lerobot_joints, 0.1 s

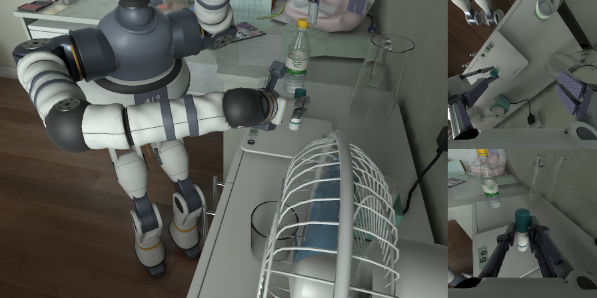R joints 116 4 92 76 -38 -45 118, 382 233 932, -29 87 -41, 94 34 7, 24. L joints 170 -23 -77 85 39 -105 -63, 336 352 1087, 0 0 -100, 0 100 0, 120. Torso joints 372. Camera 848 -236 1348, -65 39 -65, 52 86 0
{"right_j1.pos": 115.9, "right_j2.pos": 4.0, "right_j3.pos": 92.1, "right_j4.pos": 75.7, "right_j5.pos": -37.6, "right_j6.pos": -44.6, "right_j7.pos": 117.9, "right_grip.pos": 20, "left_j1.pos": 169.9, "left_j2.pos": -22.7, "left_j3.pos": -76.9, "left_j4.pos": 85.2, "left_j5.pos": 39.2, "left_j6.pos": -104.6, "left_j7.pos": -63.1, "left_grip.pos": 100, "t1.pos": 372.3}

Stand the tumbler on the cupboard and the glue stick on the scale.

{"right_j1.pos": 109.1, "right_j2.pos": 4.7, "right_j3.pos": 94.2, "right_j4.pos": 79.8, "right_j5.pos": -37.4, "right_j6.pos": -36.3, "right_j7.pos": 118.4, "right_grip.pos": 14, "left_j1.pos": 169.6, "left_j2.pos": -22.8, "left_j3.pos": -76.8, "left_j4.pos": 85.5, "left_j5.pos": 39.2, "left_j6.pos": -104.4, "left_j7.pos": -63.1, "left_grip.pos": 100, "t1.pos": 373.4}
